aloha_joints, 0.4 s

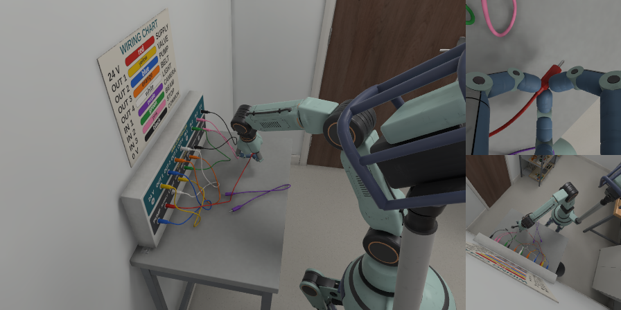R joints 12 12 91 -22 59 145, 490 -194 48, 3 -39 -92, -84 -52 18, 9, tips 0 -12 132, 13 8 131, -8 6 132. Torso joints 89. Base. Camera 131 664 829, 35 -68 -64, -89 -45 -2
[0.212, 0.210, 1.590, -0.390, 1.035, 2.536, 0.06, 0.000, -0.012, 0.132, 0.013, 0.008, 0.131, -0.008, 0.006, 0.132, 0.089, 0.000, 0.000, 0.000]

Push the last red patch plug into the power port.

[0.065, -0.030, 1.756, -0.447, 0.948, 2.340, 0.00, 0.000, -0.007, 0.129, 0.012, 0.007, 0.130, -0.004, -0.001, 0.127, 0.089, 0.000, 0.000, 0.000]
